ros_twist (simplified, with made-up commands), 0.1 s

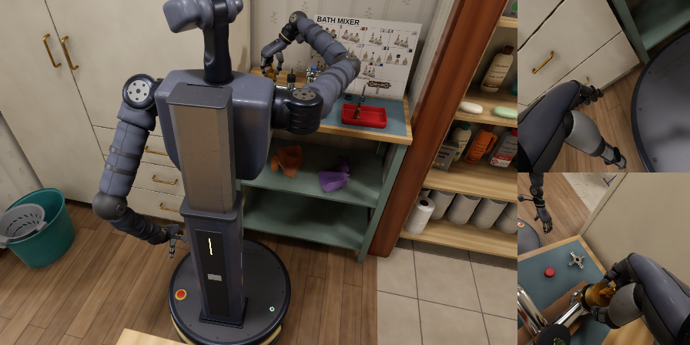R 571 -77 973, 0 -1 -100, -34 94 0, 21, tips 14 20 124, 16 70 125, 6 43 70, -10 40 62, -21 40 56. L 68 242 409, 0 0 -100, -100 0 0, 96, tips 15 12 123, 21 -106 124, 4 -106 125, -13 -107 122, -28 -104 102. Base. Camera -770 -228 1673, 72 10 -68, 16 -99 1

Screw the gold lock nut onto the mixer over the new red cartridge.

right_twist: {linear: {x: 0.000, y: 0.000, z: 0.000}, angular: {x: 0.02, y: -0.06, z: -2.03}}
right_gripper: {position: 0.006}
right_thumb: {thumb_x: 0.010, thumb_y: 0.005, thumb_z: 0.004}
right_index: {index_x: 0.000, index_y: 0.000, index_z: 0.000}
right_middle: {middle_x: 0.000, middle_y: 0.001, middle_z: -0.018}
right_ring: {ring_x: 0.001, ring_y: 0.001, ring_z: -0.018}
right_little: {little_x: -0.006, little_y: -0.001, little_z: -0.010}
left_twist: {linear: {x: 0.000, y: 0.000, z: 0.000}, angular: {x: 0.00, y: 0.00, z: 0.00}}
left_gripper: {position: 0.096}
left_thumb: {thumb_x: 0.000, thumb_y: 0.000, thumb_z: 0.000}
left_index: {index_x: 0.000, index_y: 0.000, index_z: 0.000}
left_middle: {middle_x: 0.000, middle_y: 0.000, middle_z: 0.000}
left_ring: {ring_x: 0.000, ring_y: 0.000, ring_z: 0.000}
left_little: {little_x: 0.000, little_y: 0.000, little_z: 0.000}
cmd_vel: {linear: {x: 0.000, y: 0.000}, angular: {z: 0.00}}
